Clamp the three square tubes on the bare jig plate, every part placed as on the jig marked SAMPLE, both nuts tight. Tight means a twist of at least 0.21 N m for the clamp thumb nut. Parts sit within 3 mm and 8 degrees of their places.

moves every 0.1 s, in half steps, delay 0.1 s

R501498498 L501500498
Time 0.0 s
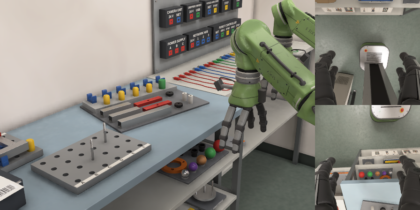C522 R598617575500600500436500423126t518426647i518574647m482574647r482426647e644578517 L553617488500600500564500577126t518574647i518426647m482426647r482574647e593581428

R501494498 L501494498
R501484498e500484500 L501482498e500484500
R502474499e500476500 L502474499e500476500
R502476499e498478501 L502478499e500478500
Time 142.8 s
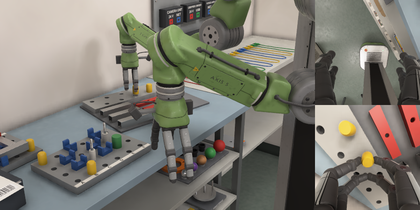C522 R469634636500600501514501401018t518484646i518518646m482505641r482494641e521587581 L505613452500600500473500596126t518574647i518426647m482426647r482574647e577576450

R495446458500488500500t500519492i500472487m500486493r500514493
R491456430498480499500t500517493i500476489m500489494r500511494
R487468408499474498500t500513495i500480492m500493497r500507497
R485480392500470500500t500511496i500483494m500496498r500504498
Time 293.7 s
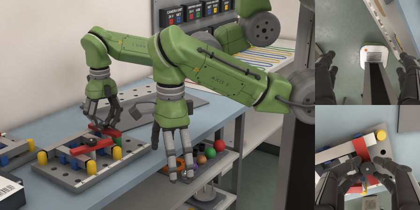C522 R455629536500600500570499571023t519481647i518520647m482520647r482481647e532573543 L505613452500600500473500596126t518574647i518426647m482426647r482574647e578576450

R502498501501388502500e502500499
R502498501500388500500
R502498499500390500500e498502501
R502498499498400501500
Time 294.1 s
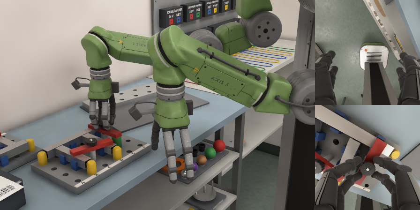C522 R455629537500600500495500600023t519481647i518520647m482520647r482481647e532573543 L505613452500600500473500596126t518574647i518426647m482426647r482574647e577576450

R502498499500438500500
R502498501500478500500
hold
hold
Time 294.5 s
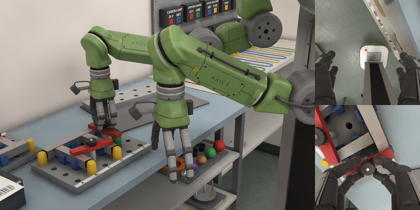C522 R455629537500600500458500591023t519481647i518520647m482520647r482481647e532572543 L505613452500600500473500596126t518574647i518426647m482426647r482574647e577576450

Rt499504500i500497500m500497500r500503500
Rt499506500i500495500m500495500r500505500
Ri500495500m500495500
Rt500501500i500498500m500498500r500502500
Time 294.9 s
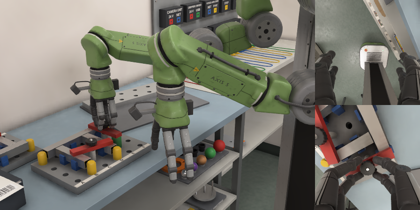C522 R455629537500600500458500591016t518485647i518517647m482517647r482484647e532572543 L505613452500600500473500596126t518574647i518426647m482426647r482574647e577576450

Rt500508496i500488495m500488495r500511495
Rt500515493i500480491m500480491r500520491
R502498499500510500500t500511496i500487495m500486495r500513495
R502498499500550500500t500511495i500485493m500485493r500514494
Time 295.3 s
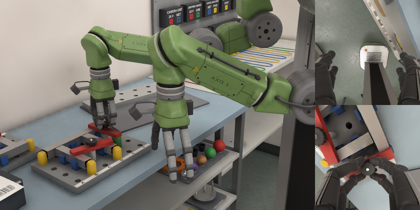C522 R455629537500600500459500591004t519490645i518510645m482510645r482490644e532572543 L505613452500600500473500596126t518574647i518426647m482426647r482574647e577576450

R502498499500590500500i500485493m500485493r500514494
R502498499500610500500t500510496i500486494
R502498499500612500500m500486494
R502498499502612499500i500485493m500485493
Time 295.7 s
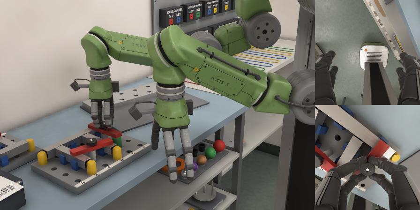C522 R455629537500600500524500597003t519491645i518510645m482510645r482491644e532576543 L505613452500600500473500596126t518574647i518426647m482426647r482574647e577576450

R502496499502612499500t499508496i500486494m500487494r500513494
R502498499500612500500t499506497i500490496m500490496r500510496
R502498499501610502500t499504498i500492497m500493497r500507497
R502498499502612499500t499503499i500494498m500495498r500505498
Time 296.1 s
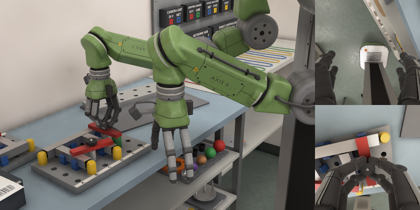C522 R455629537500600500588500548003t519491645i518510645m482510645r482490644e531580543 L505613452500600500473500596126t518574647i518426647m482426647r482574647e577576450

R502498499500612500500t499503499i500495498m500495498r500504498
R502498499500612500500t499503499m500495498
R502498499500612500500i500495498m500495498r500504499
R502498499500612500500m500496499
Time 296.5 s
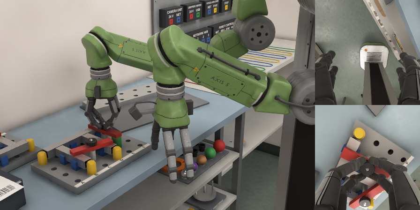C522 R455629537500600500595500468005t519490646i518510645m482510645r482490645e530584543 L505613452500600500473500596126t518574647i518426647m482426647r482574647e577576450

R502498499500610500500t500503499i500496499r500504499
R502498499499610498500t500502499i500497499r500503499
R502498499499612498500t500503499i500496499r500504499
R502500499500612500500t499502499i500497499m500497499r500503499
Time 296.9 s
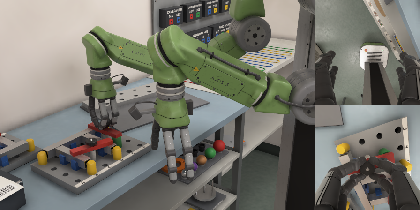C522 R455629537500600500540500408005t519490646i518511646m482511646r482489645e529588543 L505613452500600500473500596126t518574647i518426647m482426647r482574647e577576450

R502500499500612500500t499502500i500498500m500498500r500502500
R502498499500612500500t499501500i500499500m500499500r500501500e496506499
R502500499500612500500i500500499m500499500r500500501
R502500499500612500500t500501500i500500499m500500499e496504501
